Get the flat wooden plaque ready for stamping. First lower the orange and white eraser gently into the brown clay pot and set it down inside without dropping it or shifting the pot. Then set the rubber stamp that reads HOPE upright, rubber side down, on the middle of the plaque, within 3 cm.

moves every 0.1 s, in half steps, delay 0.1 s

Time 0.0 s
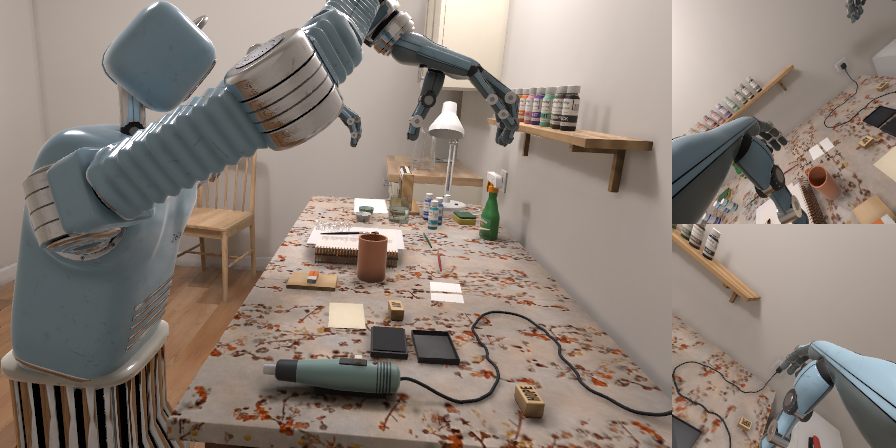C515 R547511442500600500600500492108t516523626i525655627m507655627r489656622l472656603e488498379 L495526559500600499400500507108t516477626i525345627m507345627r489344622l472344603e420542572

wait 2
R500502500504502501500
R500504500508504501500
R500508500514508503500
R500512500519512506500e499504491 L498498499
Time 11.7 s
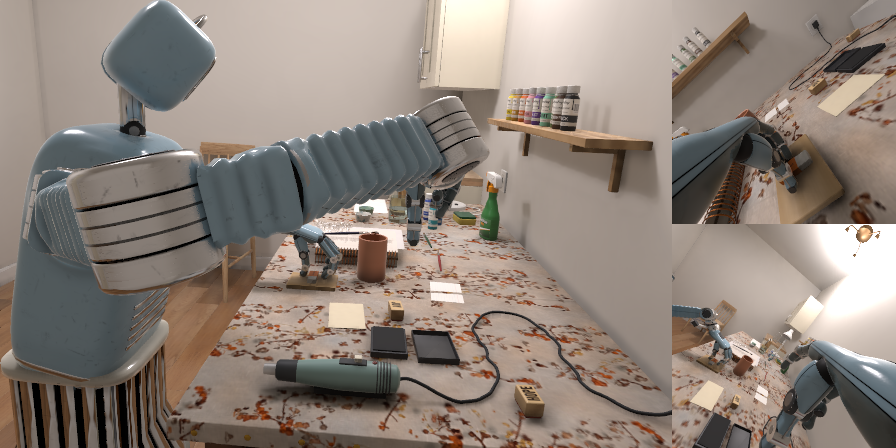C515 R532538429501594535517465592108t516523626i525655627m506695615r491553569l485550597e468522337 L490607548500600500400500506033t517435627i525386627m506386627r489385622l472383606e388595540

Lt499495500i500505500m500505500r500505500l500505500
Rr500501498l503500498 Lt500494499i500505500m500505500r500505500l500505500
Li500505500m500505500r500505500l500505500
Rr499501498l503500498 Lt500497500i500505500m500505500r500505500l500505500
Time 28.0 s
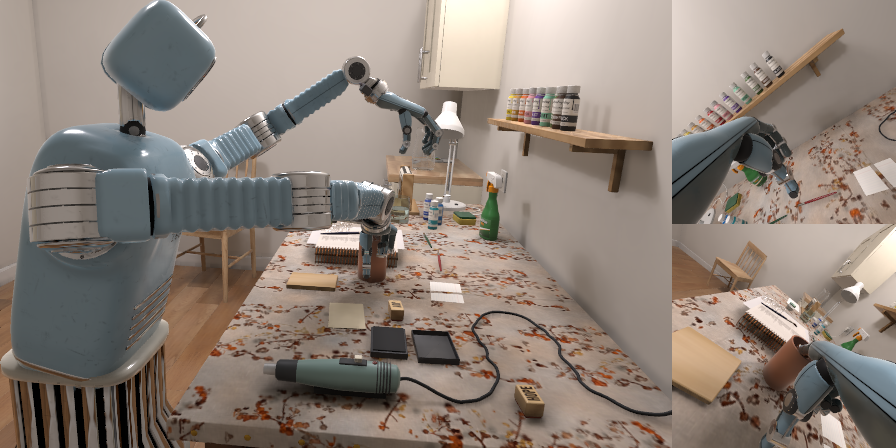C515 R525598541500600495517505598108t516523626i524665624m505688621r491559562l479557557e489539440 L552531574500600500401500490047t516442628i525379627m507380627r489379622l473376606e452525565

Ri504499500m498505496
Ri503501499m500502497
Ri501502498
Ri499501499
Ri497500499
Ri496498501
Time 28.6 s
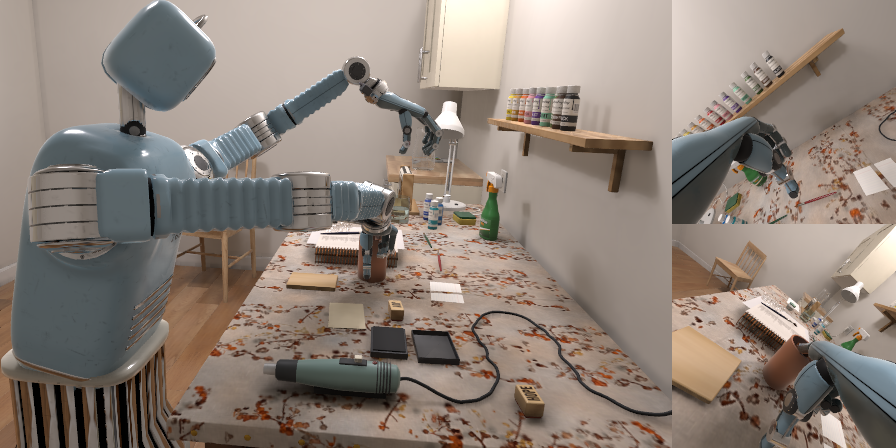C515 R525599541499600495517505598108t516523626i527666622m506688620r491559562l479557557e489540440 L552531574500600500401500490047t516442628i525379627m507380627r489379622l473376606e452525565

Ri496497502m500502498
Ri498498502
Ri501498502
Ri504498502m500502498
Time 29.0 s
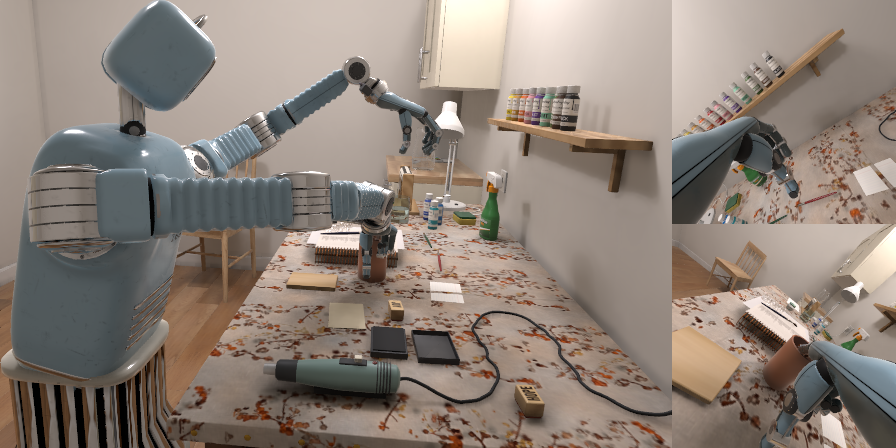C515 R525599541500600495517505598108t516523626i523664623m506688619r491559562l479557557e489540440 L552531574500600500401500490047t516442628i525379627m507380627r489379622l473376606e452525565

Ri504499502
Ri504500501
Ri503500500m499502497
Ri501500499m499502497
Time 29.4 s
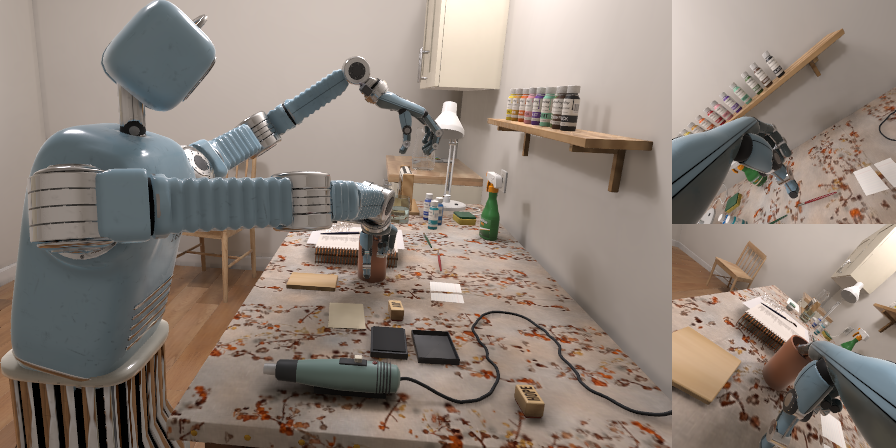C515 R525598541499600495517505598108t516523626i527665624m507687619r491559562l479557557e489540440 L552531574500600500401500490047t516442628i525379627m507380627r489379622l473376606e452525565

Ri499502498m500502498
R498498499i497502498m500502498
R498496499i496501499
R499494497i497498500m500501498
